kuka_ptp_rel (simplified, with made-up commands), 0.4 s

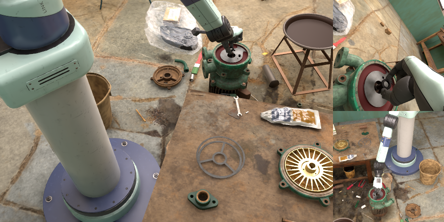R joints -5 112 -6 36 -46 -20 22, 709 79 332, 23 -10 -97, 82 56 14, 12, tips 15 29 124, 15 66 125, 6 45 62, -11 43 55, -22 41 51. Camera -54 -648 1187, 32 55 -77, 82 -57 -6

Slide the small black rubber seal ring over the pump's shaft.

PTP_REL {A1 2.95, A2 0.26, A3 9.28, A4 -2.74, A5 -11.27, A6 9.22, A7 15.26}
GRIP(0.0)
